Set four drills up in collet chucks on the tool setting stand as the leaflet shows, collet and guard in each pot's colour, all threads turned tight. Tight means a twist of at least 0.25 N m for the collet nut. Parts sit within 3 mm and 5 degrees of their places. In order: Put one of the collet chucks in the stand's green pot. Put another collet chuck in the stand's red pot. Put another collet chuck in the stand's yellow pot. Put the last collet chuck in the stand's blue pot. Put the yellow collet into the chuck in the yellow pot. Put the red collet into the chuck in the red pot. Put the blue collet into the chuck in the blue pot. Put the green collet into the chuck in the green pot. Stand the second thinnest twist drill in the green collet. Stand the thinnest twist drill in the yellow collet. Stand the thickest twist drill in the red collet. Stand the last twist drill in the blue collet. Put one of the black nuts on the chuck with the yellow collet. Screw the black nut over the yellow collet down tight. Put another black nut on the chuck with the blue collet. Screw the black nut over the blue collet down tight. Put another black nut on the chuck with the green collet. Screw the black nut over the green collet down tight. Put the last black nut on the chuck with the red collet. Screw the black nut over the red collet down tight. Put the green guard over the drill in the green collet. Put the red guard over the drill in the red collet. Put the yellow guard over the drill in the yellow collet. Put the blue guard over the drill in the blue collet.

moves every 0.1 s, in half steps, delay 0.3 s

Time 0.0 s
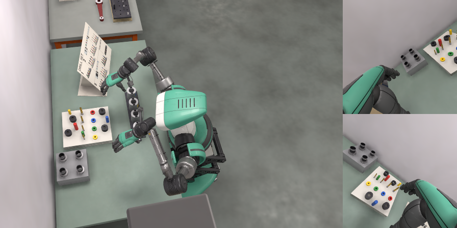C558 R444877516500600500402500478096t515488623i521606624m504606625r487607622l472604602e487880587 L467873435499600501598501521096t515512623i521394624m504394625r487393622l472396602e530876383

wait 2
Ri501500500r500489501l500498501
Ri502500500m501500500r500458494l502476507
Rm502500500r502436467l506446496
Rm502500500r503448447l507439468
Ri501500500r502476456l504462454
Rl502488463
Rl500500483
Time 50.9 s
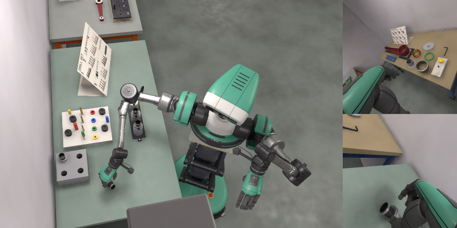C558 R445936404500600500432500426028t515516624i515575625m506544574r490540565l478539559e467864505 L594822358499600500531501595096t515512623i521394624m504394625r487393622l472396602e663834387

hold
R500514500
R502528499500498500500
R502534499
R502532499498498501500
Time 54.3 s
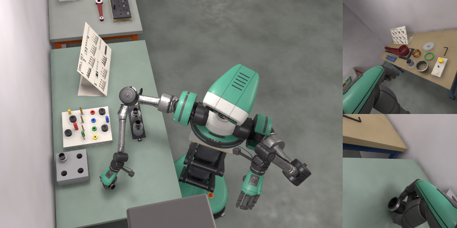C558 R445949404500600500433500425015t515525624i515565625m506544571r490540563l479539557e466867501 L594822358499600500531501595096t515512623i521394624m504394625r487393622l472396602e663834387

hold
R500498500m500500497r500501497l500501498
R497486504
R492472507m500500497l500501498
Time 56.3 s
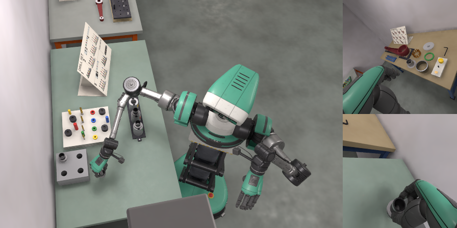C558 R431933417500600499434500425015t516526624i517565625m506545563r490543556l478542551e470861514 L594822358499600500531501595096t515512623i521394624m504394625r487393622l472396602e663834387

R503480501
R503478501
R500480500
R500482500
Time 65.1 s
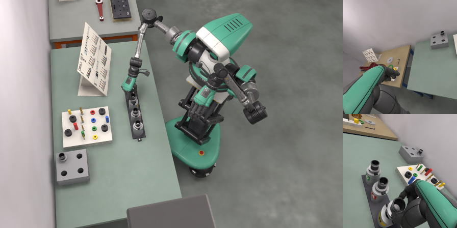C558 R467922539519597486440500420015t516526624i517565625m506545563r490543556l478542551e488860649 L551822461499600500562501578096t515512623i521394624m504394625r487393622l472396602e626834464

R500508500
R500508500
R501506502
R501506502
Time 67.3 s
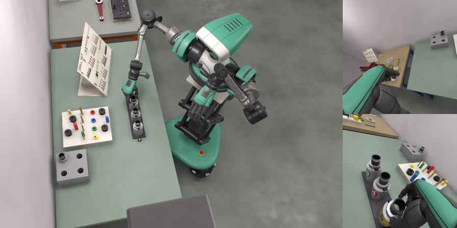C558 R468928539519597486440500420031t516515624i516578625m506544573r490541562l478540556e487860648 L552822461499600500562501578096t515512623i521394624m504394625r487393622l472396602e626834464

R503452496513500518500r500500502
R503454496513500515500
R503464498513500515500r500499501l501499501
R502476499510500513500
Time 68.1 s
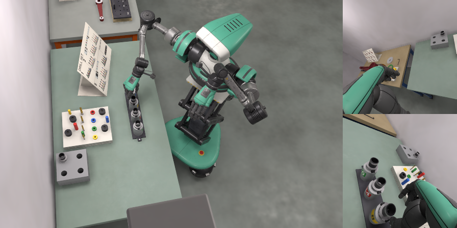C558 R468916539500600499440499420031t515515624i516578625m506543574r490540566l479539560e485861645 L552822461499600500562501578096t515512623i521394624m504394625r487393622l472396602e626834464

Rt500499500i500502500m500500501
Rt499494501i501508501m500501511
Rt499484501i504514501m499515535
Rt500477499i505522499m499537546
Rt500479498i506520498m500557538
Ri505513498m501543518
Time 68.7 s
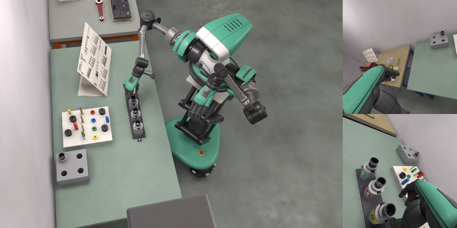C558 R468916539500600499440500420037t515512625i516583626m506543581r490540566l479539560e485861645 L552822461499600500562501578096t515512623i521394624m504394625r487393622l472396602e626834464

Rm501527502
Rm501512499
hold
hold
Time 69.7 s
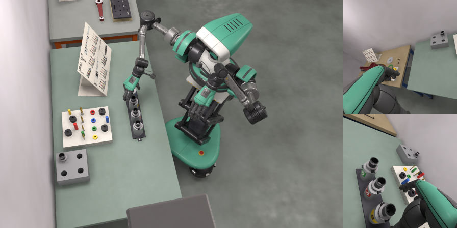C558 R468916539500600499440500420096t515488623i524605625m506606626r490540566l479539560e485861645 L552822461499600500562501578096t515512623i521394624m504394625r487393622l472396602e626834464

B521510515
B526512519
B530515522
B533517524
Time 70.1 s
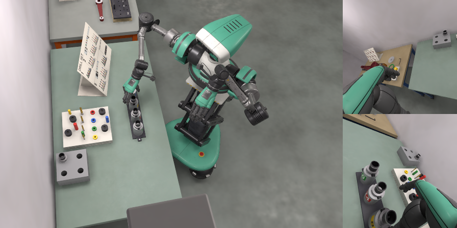C558 R468915533500600499442499419096t515488623i524605625m506606626r490540566l479539560e482861638 L553822457499600500561501580096t515512623i521394624m504394625r487393622l472396602e627834460

B536518526
B539520528
B541521529
B542521530
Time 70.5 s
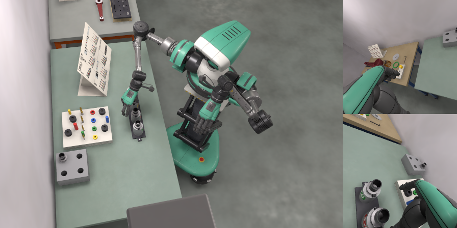C558 R467916511500600499447500415096t515488623i524605625m506606626r490540566l479539560e475861617 L557822440499600500555501583096t515512623i521394624m504394625r487393622l472396602e632834449

B542521531
B541521530
B540520529
B539519528
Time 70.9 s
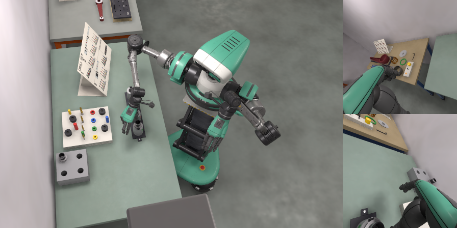C558 R469916481500600499455500411096t515488623i524605625m506606626r490540566l479539560e468861588 L565822418499600500548501588096t515512623i521394624m504394625r487393622l472396602e638834434

B536518526
B533517523
B529514520
B524512518
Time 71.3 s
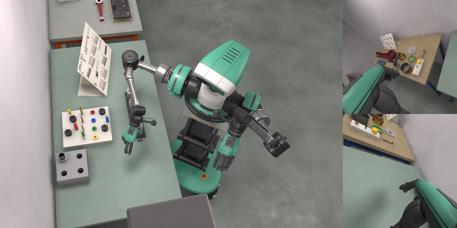C558 R474916451500600500463500407096t515488623i524605625m506606626r490540566l479539560e463861557 L576822397499600500540501592096t515512623i521394624m504394625r487393622l472396602e647834419

B519510515
B515507510
B509504506
hold
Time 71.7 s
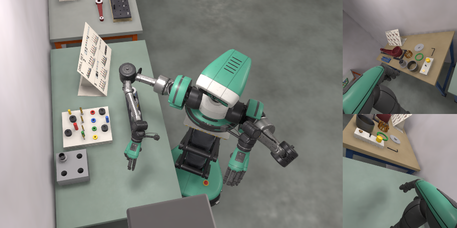C558 R479916429500600500469500405096t515488623i524605625m506606626r490540566l479539560e462861535 L584823381499600500534500594096t515512623i521394624m504394625r487393622l472396602e654834409

hold
hold
hold
hold
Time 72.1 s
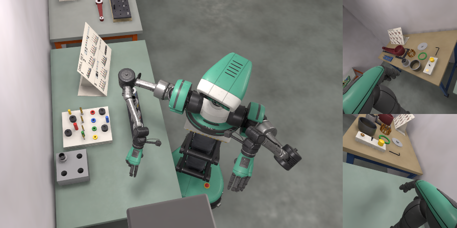C558 R482916422500600500471500404096t515488623i524605625m506606626r490540566l479539560e461861528 L587823377499600500532500595096t515512623i521394624m504394625r487393622l472396602e656834406

hold
R479500503500508500500t500510502i500494501m500495500
R454500508500516500500t500516502i500488501m500489500
R429498512500522500500t500515501i500489500m500489500
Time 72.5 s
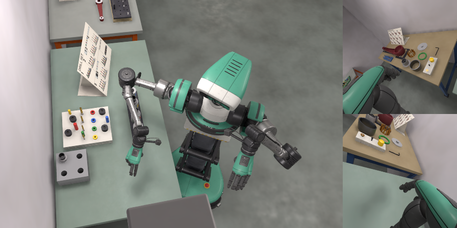C558 R481916423500600499471500404096t515488623i524605625m506606626r490540566l479539560e461861528 L587822378499600500532501595096t515512623i521394624m504394625r487393622l472396602e656834406

R412498515500528500500t500510500m500489500
R403500516500532500500t500509500i500494499m500488500
R400500515500534500500t500512500i500489500m500488500
R399500516501534502500i500488500m500488500
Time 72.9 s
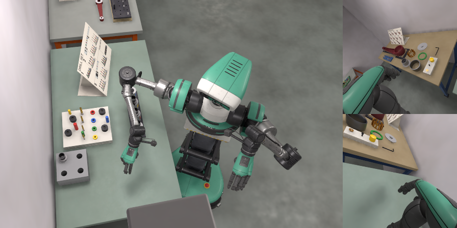C558 R472916424500600500461500408078t515502625i523593626m506597626r490540566l479539560e462860530 L587822378499600500532501595096t515512623i521394624m504394625r487393622l472396602e656834406

R399500516501534502500t500502500i500490500m500495500
R400500515501534502500t500502500i500495500m500495500
R400500515501532502500i500499500m500498500
R400500515499532503500t501512498i500496499m500494498r500500498l500501498
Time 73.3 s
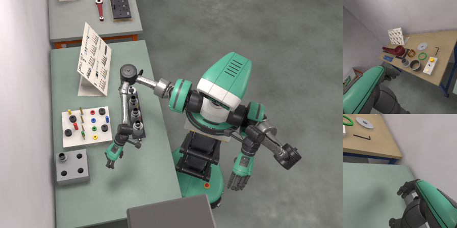C558 R450916427501600500439500421054t515514625i524582625m506583626r490540566l479539560e463858532 L587822378499600500532501595096t515512623i521394624m504394625r487393622l472396602e656834406

R400500515498534501500t500501500i500499500m500499500r500501500l500501500
R400500515500534500500t500499500r500500501
R400500515501534502500r500500501l500500501
R400500515501532502500i500501500
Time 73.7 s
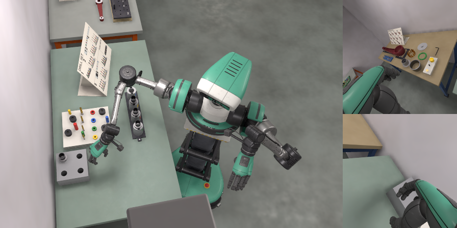C558 R428916430500600500421500438045t515517625i523577625m506577625r490540566l479539560e462859530 L587822378499600500532501595096t515512623i521394624m504394625r487393622l472396602e656834406

R400500515501532502500
R400502515499534503500
R400504515500534504500
R408506513500530504500e492520440
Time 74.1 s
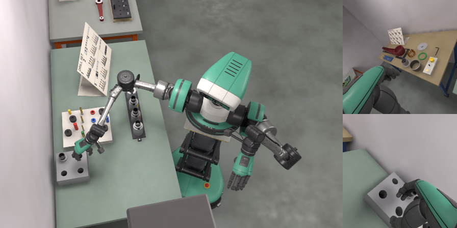C558 R406916433501600500408501460046t515517625i524577625m506577626r490540566l479540560e460863523 L587822378499600500532501595096t515512623i521394624m504394625r487393622l472396602e656834406

R423510509501526502500e495514438
R444512506501520502500
R464512504501514502500
R481508504499508503500
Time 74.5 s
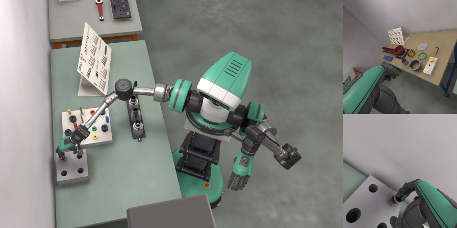C558 R385918437501600500401501483046t515517625i524577625m506577626r490540566l478540560e458868511 L587822378499600500532501595096t515512623i521394624m504394625r487393622l472396602e656834406

R496502500
hold
hold
R497512499
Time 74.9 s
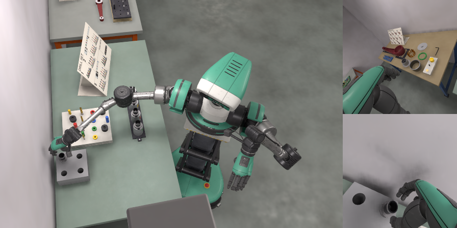C558 R376920438501600500400501495046t515517625i524577625m506577626r490540566l478540560e458870503 L587822378499600500532501595096t515512623i521394624m504394625r487393622l472396602e656834406

R496526497
R498534497
R497534499501500502500
R500528500
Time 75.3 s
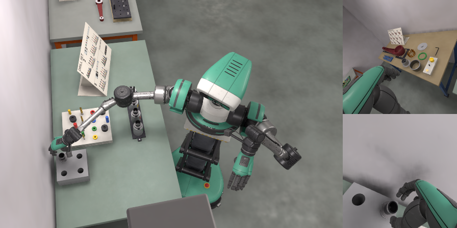C558 R375921438500600500400500495046t515517625i524577625m506577626r490540566l478540560e458870503 L587822378499600500532501595096t515512623i521394624m504394625r487393622l472396602e656834406

R502522499
R500512500
hold
hold
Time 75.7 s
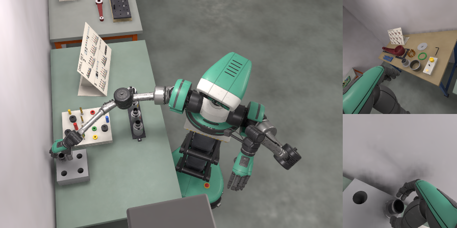C558 R375928437500600500400500495046t515517625i524577625m506577626r490540566l478540560e458872501 L587822378499600500532501595096t515512623i521394624m504394625r487393622l472396602e656834406

Rt500503500i500497500m500497500
Rt500506500i500495500m500495500
Ri500495500m500494500
Rt500505500i500495500m500494500
Rt500505500i500495500m500494500
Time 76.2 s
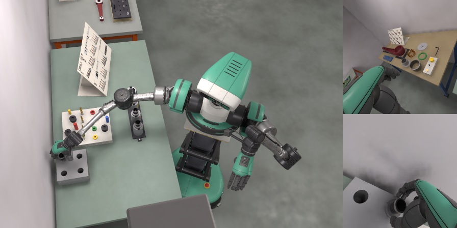C558 R375930437500600500400500495044t515518625i524576625m506576626r490540566l478540560e458872501 L587822378499600500532501595096t515512623i521394624m504394625r487393622l472396602e656834406

Rt500505500i500495500m500494500
Rt500505500i500495500m500494500
Rt500500499i500495500m500494500
Ri500495500m500500499
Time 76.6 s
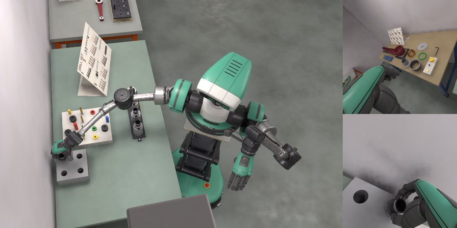C558 R375930437500600500400500495030t515524625i524569625m506568626r490540566l478540560e458872501 L587822378499600500532501595096t515512623i521394624m504394625r487393622l472396602e656834406

Rt500509498i500497499m500496498r500500499l500500499
Rt501518496i499495498m500494497r500500497l500500497
Rt502521495i499494498m500492497l501500497
Rt501516496i499495498r500500497
Ri499494498r500500497l501501498
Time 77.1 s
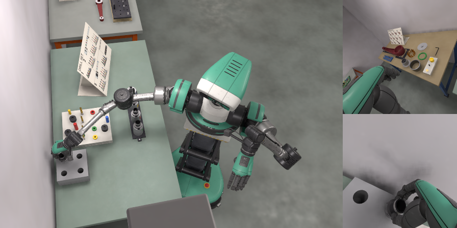C558 R375930437500600500400500495026t515525624i524565625m506565625r490540566l478540559e458872501 L587822378499600500532501595096t515512623i521394624m504394625r487393622l472396602e656834406

Rl501500498
Rr500500497l500500498
Rr500500497l500500498
R500496500
R500478500r500501497l500501498
R500456500
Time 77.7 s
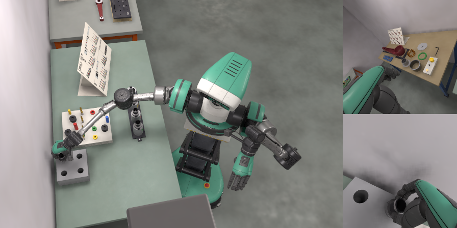C558 R375930437500600500400500495025t515526624i524566625m506565625r490540561l479540555e458872501 L587822378499600500532501595096t515512623i521394624m504394625r487393622l472396602e656834406

R502440499t502517495i499493498l500501498
R504430500t502519495i499492498m499491497r499501499
R503432501t502521494i498491498m499490496l500501499
R505440502500498500500r499502499
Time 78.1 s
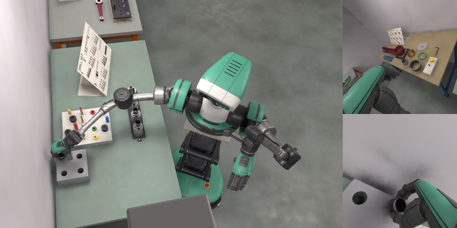C558 R375926437500600500400500495025t515526624i524566625m506565625r490541557l479541553e458871502 L586822378499600500532501595096t515512623i521394624m504394625r487393622l472396602e656834406

R520452498500492500500i498490497
R540460498500486500500
R570468497500478500500
R593472498499474498500
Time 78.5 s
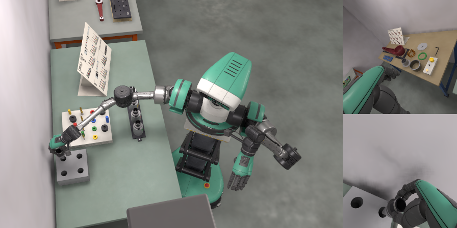C558 R375913437499600500400500494024t515527624i523567625m506565625r490542556l478542551e458868503 L587822378499600500532501595096t515512623i521394624m504394625r487393622l472396602e656834406

R602476498499472498500
R604480497501470497500
R603482495501470497500
R603484495501470497500
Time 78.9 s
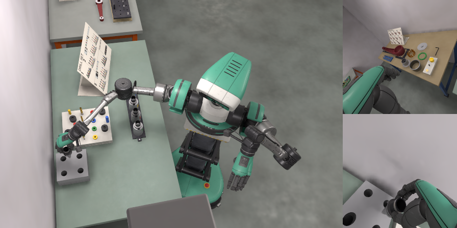C558 R389906437499600500402499480024t515527624i523566625m505565625r490543556l478542551e458865515 L587822378499600500532500595096t515512623i521394624m504394625r487393622l472396602e656834406

R604486497501470497500
R605486496499470498500
R605486496499470498500
R604486497501470497500e512496525
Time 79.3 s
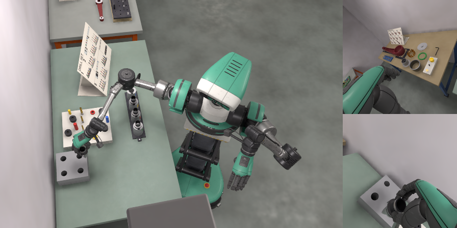C558 R411903436499600500409499458024t515527624i523566625m505565625r490543556l478542551e461861528 L587822378499600500532500595096t515512623i521394624m504394625r487393622l472396602e656834406

R603486495501470497500
R602486493499472498500
R594488495501474497500t501520494
R583488497501476497500
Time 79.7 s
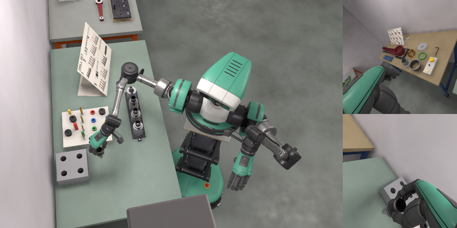C558 R434901436499600500421499439024t515527624i523566625m505565625r490543556l478542551e465858536 L587822378499600500532501595096t515512623i521394624m504394625r487393622l472396602e656834406

R565490498499480498500
R545492498499486498500
R522494499
hold
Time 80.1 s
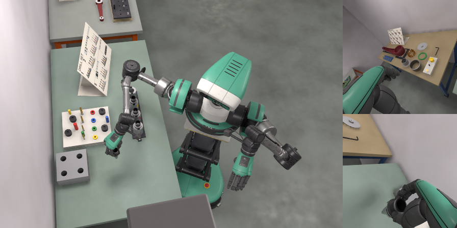C558 R454899435499600501434500425024t515527624i523566625m505565625r490543556l478542551e467857539 L587822378499600500532501595096t515512623i521394624m504394625r487393622l472396602e656834406

hold
hold
hold
B500500495
